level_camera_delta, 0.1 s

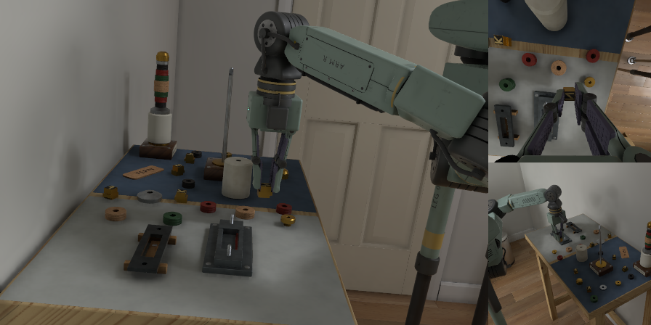R 64 270 823, 0 100 1, 99 0 10, 17. Base. Camera 1219, 3 28 96, 100 -9 0

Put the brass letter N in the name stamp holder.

R478500446499505500493 B500500500
